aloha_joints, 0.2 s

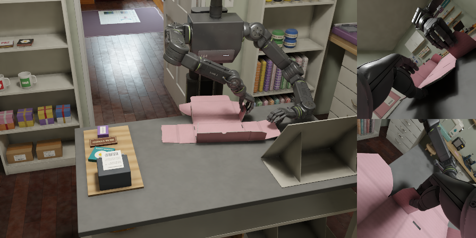R joints 96 11 -116 102 98 -32 -13, 387 102 59, 1 -7 -100, -13 99 -7, 2, tips 13 28 105, 16 43 106, 3 43 105, -11 41 103, -23 42 92. L joints 17 47 -27 79 144 -62 -101, 493 206 43, 24 -75 -62, -19 59 -78, 50, tips 12 -8 104, 18 -70 106, 3 -71 105, -10 -71 102, -22 -70 93. Torso joints 751. Base. Camera 1923 -443 975, -85 12 -52, 13 99 1
[0.299, 0.819, -0.477, 1.386, 2.513, -1.086, -1.763, 0.62, 0.012, -0.008, 0.104, 0.018, -0.070, 0.106, 0.003, -0.071, 0.105, -0.010, -0.071, 0.102, -0.022, -0.070, 0.093, 1.668, 0.196, -2.025, 1.781, 1.715, -0.558, -0.233, 0.03, 0.013, 0.028, 0.105, 0.016, 0.043, 0.106, 0.003, 0.043, 0.105, -0.011, 0.041, 0.103, -0.023, 0.042, 0.092, 0.751, 0.000, 0.000, 0.000]

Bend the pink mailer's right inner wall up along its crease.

[0.298, 0.819, -0.476, 1.388, 2.513, -1.084, -1.763, 0.60, 0.013, -0.009, 0.104, 0.018, -0.070, 0.106, 0.003, -0.070, 0.105, -0.010, -0.071, 0.102, -0.023, -0.073, 0.091, 1.666, 0.197, -2.025, 1.781, 1.714, -0.557, -0.235, 0.13, 0.013, 0.024, 0.104, 0.016, 0.048, 0.104, 0.003, 0.051, 0.105, -0.011, 0.048, 0.103, -0.024, 0.048, 0.092, 0.751, 0.000, 0.000, 0.000]
